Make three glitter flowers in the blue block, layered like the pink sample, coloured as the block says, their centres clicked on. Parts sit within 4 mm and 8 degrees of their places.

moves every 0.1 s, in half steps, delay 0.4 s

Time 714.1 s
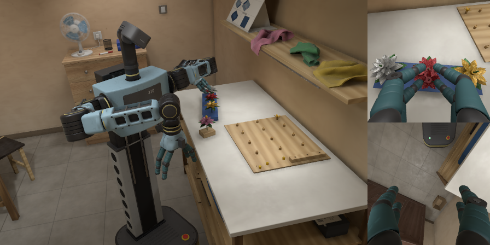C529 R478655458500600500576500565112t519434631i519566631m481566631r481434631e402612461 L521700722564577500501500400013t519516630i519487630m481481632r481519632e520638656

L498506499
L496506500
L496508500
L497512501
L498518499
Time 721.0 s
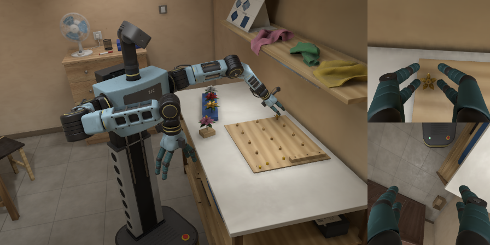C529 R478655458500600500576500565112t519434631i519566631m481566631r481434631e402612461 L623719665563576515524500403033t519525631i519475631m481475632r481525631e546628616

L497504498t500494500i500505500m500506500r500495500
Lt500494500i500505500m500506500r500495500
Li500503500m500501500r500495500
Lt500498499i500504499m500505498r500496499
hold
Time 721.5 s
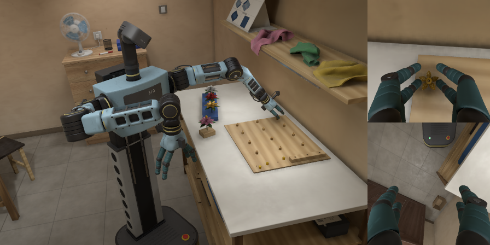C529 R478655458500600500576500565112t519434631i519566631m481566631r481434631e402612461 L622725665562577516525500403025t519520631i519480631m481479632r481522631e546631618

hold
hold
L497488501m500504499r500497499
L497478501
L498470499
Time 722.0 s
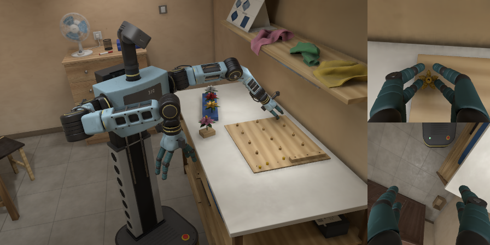C529 R478655458500600500576500565112t519434631i519566631m481566631r481434631e402612461 L622726665562577516525500403013t519515631i519486630m481481631r481519631e546632618

L498468499
L496476500
hold
hold
L497496501
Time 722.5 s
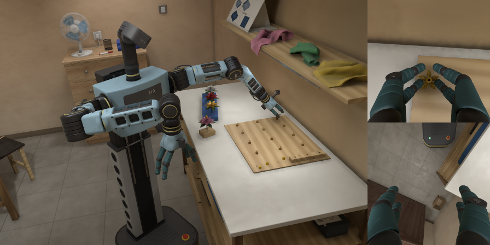C529 R478655458500600500576500565112t519434631i519566631m481566631r481434631e402612461 L622723665562577516524500403013t519515630i519486630m481481631r481520631e546630617

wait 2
L474492506500502500500
L446488511502504501500
L409480520500506500500
L382472526500508500500
L365466532500508500500
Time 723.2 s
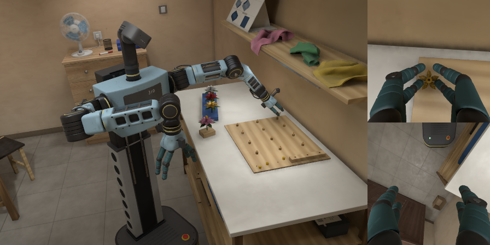C529 R478655458500600500576500565112t519434631i519566631m481566631r481434631e402612461 L622721665562577516525500403013t519515630i519486630m481481631r481520631e546628616

L359464535500508500500
L356464536500508500500
L356466536500510500500
L354466535500510500500e494484515
L354466535500510500500
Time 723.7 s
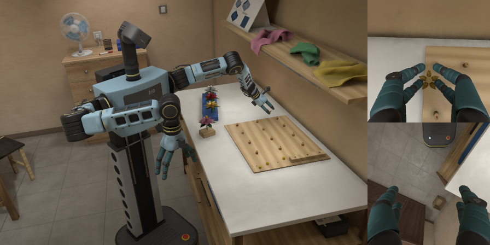C529 R478655458500600500576500565112t519434631i519566631m481566631r481434631e402612461 L606717668563577513521500402013t519515630i519486630m481481631r481520631e546621613

L354466535500510500500
L354466535500510500500
L353466537500510500500
L354466535500508500500
L352468534497508501500
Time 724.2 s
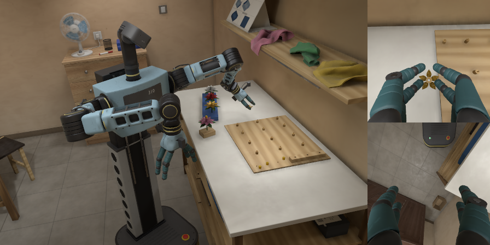C529 R478655458500600500576500565112t519434631i519566631m481566631r481434631e402612461 L576710676564576510514501401013t519515630i519486630m481481631r481520631e544617614

L352468534497508501500
L352468534497510501500
L352472534498510499500
L354482535500510500500
L360494533500510500500
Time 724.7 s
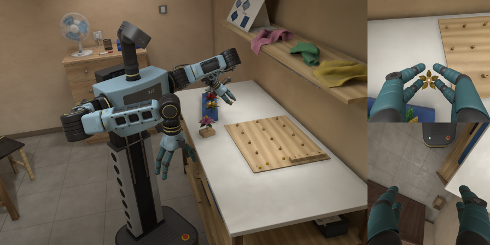C529 R478655458500600500576500565112t519434631i519566631m481566631r481434631e402612461 L548703682564576506508501400013t519515630i519486630m481481631r481520631e543621624

L384502527
L413506520500506500500
L447504512
hold
hold
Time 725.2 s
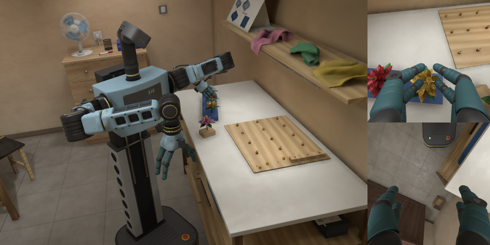C529 R478655458500600500576500565112t519434631i519566631m481566631r481434631e402612461 L523699688564577502502501400013t519515630i519486630m481481631r481520631e537628638

hold
hold
hold
hold
hold
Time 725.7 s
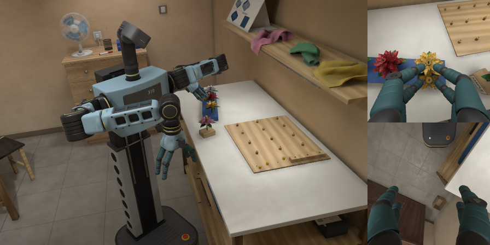C529 R478655458500600500576500565112t519434631i519566631m481566631r481434631e402612461 L512700691564577500499501400013t519515630i519486630m481481631r481520631e532632645

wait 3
L512500500498500499500
L530500501
L550500501
L562500500
L557500500
L543500501
L522500501
L509502500
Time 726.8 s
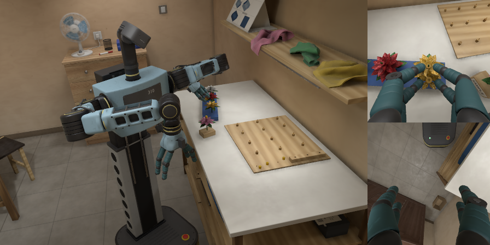C529 R478655458500600500576500565112t519434631i519566631m481566631r481434631e402612461 L517700691564577500500500400013t519515630i519486630m481481631r481520631e534631642

L502504501
L498506499
L498508499
L497508501
L497512501
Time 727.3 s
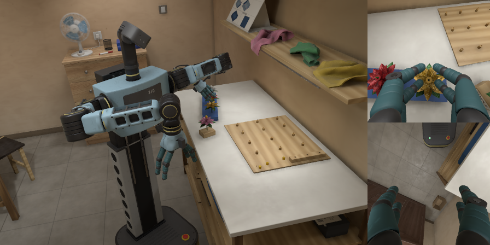C529 R478655458500600500576500565112t519434631i519566631m481566631r481434631e402612461 L524701691564577500500500400013t519515630i519486630m481481631r481520631e536629640

L497516501
L497518501
L497518501
L497512501
hold
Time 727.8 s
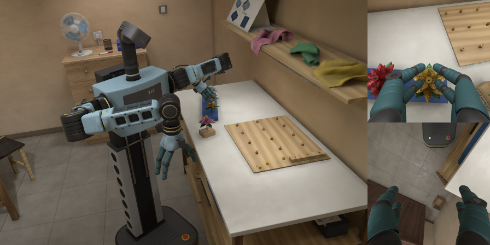C529 R478655458500600500576500565112t519434631i519566631m481566631r481434631e402612461 L524703691564576500500500400013t519515630i519486630m481481631r481520631e535630640

hold
hold
hold
L498496499t500502500i500497500m500501499r500499499
L498492499t500506501i500493501m500497500r500502500
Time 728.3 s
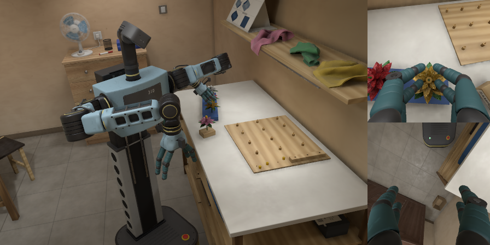C529 R478655458500600500576500565112t519434631i519566631m481566631r481434631e402612461 L524705691564576500500500400013t519515630i519486630m481481631r481520631e535630641

L499488497t500509501i500490501m500494500r500504500
L501476489500504500500r500504500
L506464473500510500500t500504500
L515466444500524500500
L525474415498536499500t500498500i500501500m500501500r500499500
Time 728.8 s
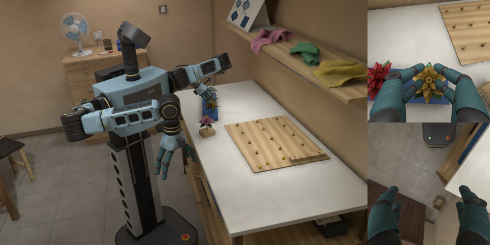C529 R478655458500600500576500565112t519434631i519566631m481566631r481434631e402612461 L524705691564576500500500400021t519519631i519482631m481480631r481521631e535630641

L533486397498546499500t500497499i500504499m500504499r500496499
L537494385498550499500t500496500i500504500m500504500r500496500
L536500383498552499500t500498499i500504499m500504499r500496499
L535502380497552501500t500498500i500501500m500502500r500499500
L535504380497552501500i500503499m500503499r500497499
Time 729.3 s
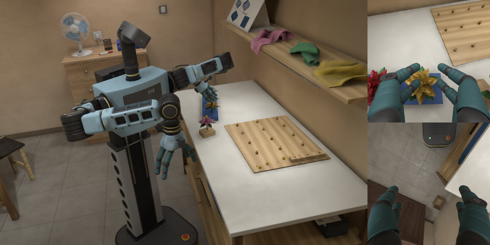C529 R478655458500600500576500565112t519434631i519566631m481566631r481434631e402612461 L526700684564577494490501400032t519524631i519476631m481476631r481524631e538627636

L535504380497552501500t500501500i500499500m500499500r500501500
L535506380498554499500t500499500i500503500m500502500r500497500
L535508380498554499500t500500501i500499501m500499501r500501501
L537512381498554499500
L535514380497552501500
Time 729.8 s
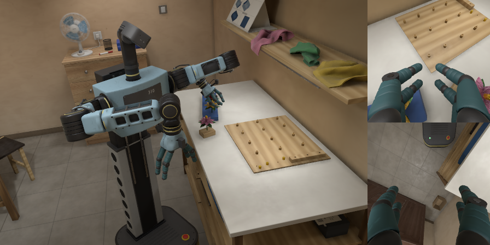C529 R478655458500600500576500565112t519434631i519566631m481566631r481434631e402612461 L534700661558577473458500409023t519520631i519480631m481480630r481520631e543622623

L535516380499552502500
L535518380500552500500t500500499
L534518382500552500500
L534518382498552499500
L534518383498552499500
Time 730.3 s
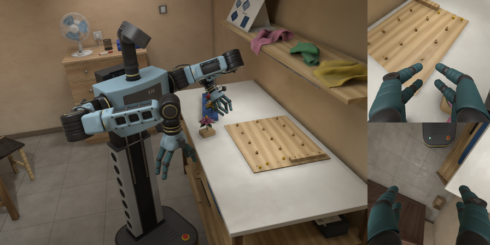C529 R478655458500600500576500565112t519434631i519566631m481566631r481434631e402612461 L542702635544577453427500432024t519520632i519480631m481480631r481520631e545616603

L535518384498550499500
L535518384500550500500
L535516384500550500500
L534516383500552500500
L534518383500550500500
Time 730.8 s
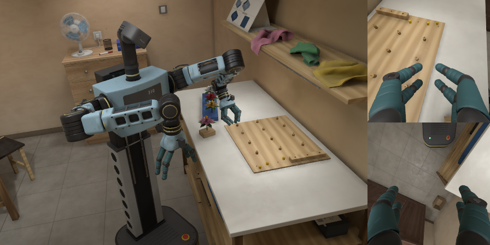C529 R478655458500600500576500565112t519434631i519566631m481566631r481434631e402612461 L548706613527577442409500458024t519520631i519480631m481480631r481520631e543613590

L535518384498550499500
L535518384498550499500
L535518384498550499500
L535518384501550498500
L535518384501550498500
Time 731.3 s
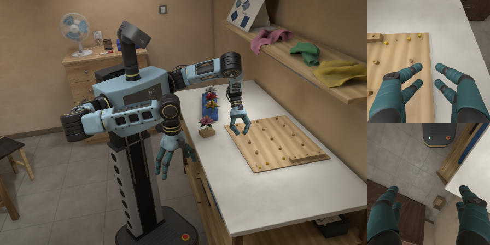C529 R478655458500600500576500565112t519434631i519566631m481566631r481434631e402612461 L556710588503577436400499495024t519520631i519480631m481480631r481520631e538612573

L535516384499550497500e478552446
L534516386498548499500e473572441
L532516394498546499500e473582446
L525514411498538499500e477574459
L517512434498528499500e484558475
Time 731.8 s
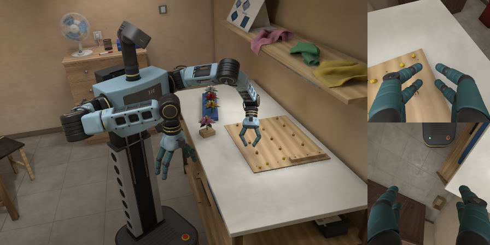C529 R478655458500600500576500565112t519434631i519566631m481566631r481434631e402612461 L563714565481577439404499529024t519520631i519480631m481480631r481520631e534617563

L508506461498516499500
hold
hold
hold
hold
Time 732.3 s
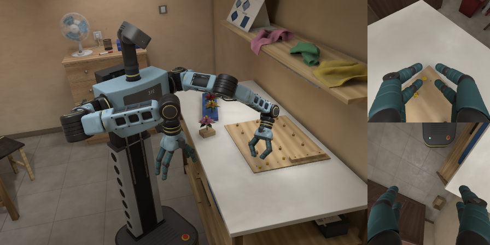C529 R478655458500600500576500565112t519434631i519566631m481566631r481434631e402612461 L568717548465577446415499553024t519520631i519480631m481480631r481520631e530629555

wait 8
L501498503
hold
hold
hold
hold
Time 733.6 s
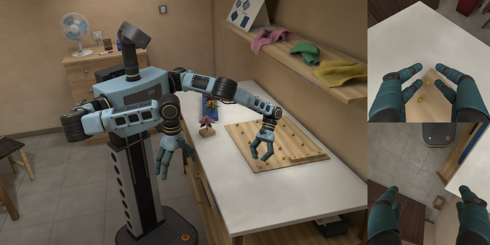C529 R478655458500600500576500565112t519434631i519566631m481566631r481434631e402612461 L569717546464577447417500556024t519520631i519480631m481480631r481520631e529631555

L497504501500492500500
L497510501501482498500e493506492
L498518499501470498500e487514483
L498522499501460498500
L499526497498454499500
L498528499498452499500e487510486
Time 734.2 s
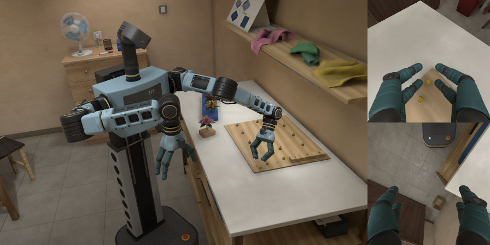C529 R478655458500600500576500565112t519434631i519566631m481566631r481434631e402612461 L569718546465577446416500554024t519520631i519480631m481480631r481520631e530631555

Re504504500 L500534500500460500500e484524484
L499538502500470500500t500496500i500505500m500505500r500495500e485532487
L500532500500482500500e489532491
L498524499t500496501i500506500m500505500r500494500e493524496
Lt500496501i500506500m500505500r500494500e497518498
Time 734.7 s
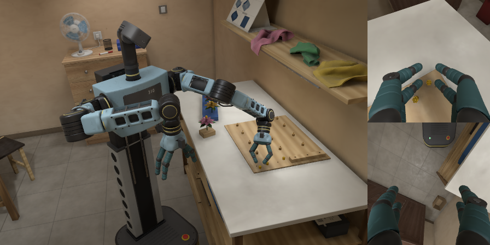C529 R478655458500600500576500565112t519434631i519566631m481566631r481434631e402611461 L570723545481576438404500529024t519520631i519480631m481480631r481520631e527632552

Lt500495500i500506500m500505500r500495500
Lt500494500i500506500m500505500r500494500
Lt500494500i500506500m500500499r500500499
Lt500494500i500506500m500500499r500500499
L499498502t500494500
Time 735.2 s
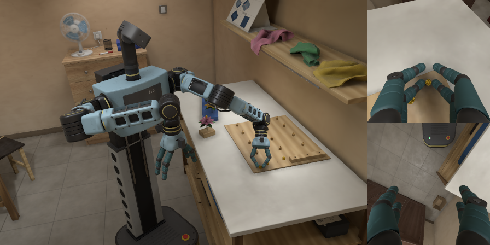C529 R478655458500600500576500565112t519434631i519566631m481566631r481434631e402612460 L570728545488576437402500519011t519515632i519487631m481486631r481513631e525638551

L499490502t500498498i500504498m500508498r500492498
L499480502t500498498i500504497e491496492
L497472501e488496489
L497470501t500498499e486494488
L497476501e494490494
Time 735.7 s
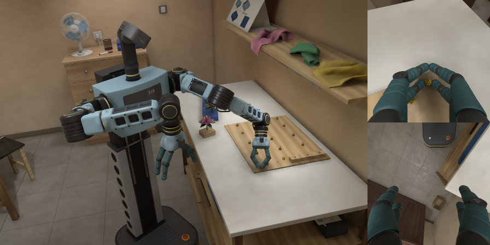C529 R478655458500600500576500565112t519434631i519566631m481566631r481434631e402612461 L570728545488576437402500519000t519507632i519493632m481486631r481513631e525638550

hold
L499494502
hold
hold
hold
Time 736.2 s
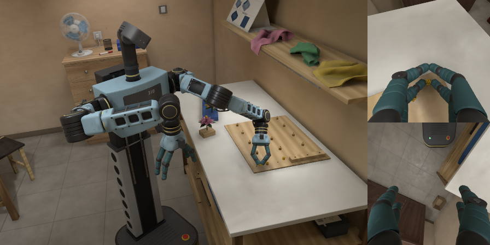C529 R478655458500600500576500565112t519434631i519566631m481566631r481434631e402612461 L570723545488577437402500519000t519507631i519494630m481487632r481512632e523637549

L493494524501490498500
L488490550501480498500
L479486587500468500500
L474482612500458500500
L470480627500454500500
L468480634500450500500e531488527
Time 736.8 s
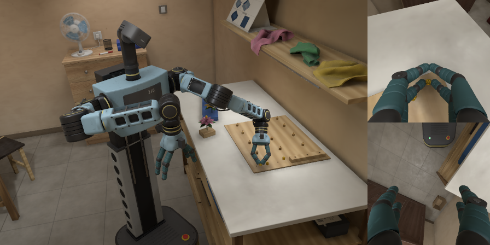C529 R478655458500600500576500565112t519434631i519566631m481566631r481434631e402612460 L570723545488577437402500518000t519507631i519494630m481487632r481512632e523636549

L467480635500450500500e539492536
L469480636500448500500e544494543
L469480636500448500500e547500552
L468480638502448501500e548504557
L468480638501448503500e549504564
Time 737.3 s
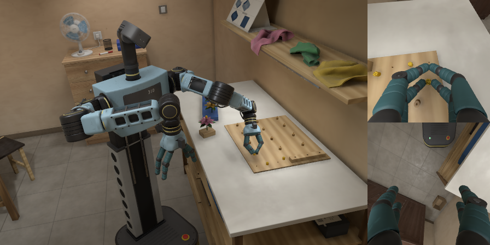C529 R478655458500600500576500565112t519434631i519566631m481566631r481434631e402612460 L566720566506577436400501492000t519507631i519494630m481487632r481512632e526633551

L466480637501448503500
L466480637500448500500
L466478637500448500500
L468478638500448500500
L468478638500448500500e541490606
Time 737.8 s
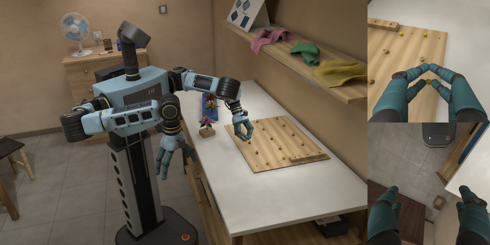C529 R478655458500600500576500565112t519434631i519566631m481566631r481434631e402612461 L560716595530577443411500454000t519507631i519494630m481487632r481512632e537633564

L468480638500448500500e533480613
L466480637500448500500
L466480637502448501500
L466480637502448501500
L466480637502448501500
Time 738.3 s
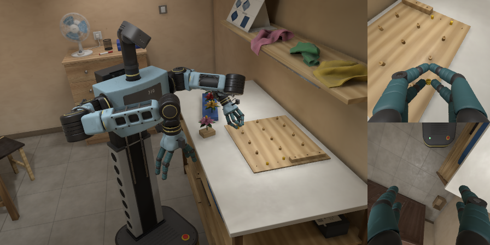C529 R478655458500600500576500565112t519434631i519566631m481566631r481434631e402612461 L555712620546576455430500429000t519507631i519494630m481487632r481512632e544635579

L465478636502448501500
L465478636501448498500
L465478639503448499500
L465478639501448498500
L465478639502448501500
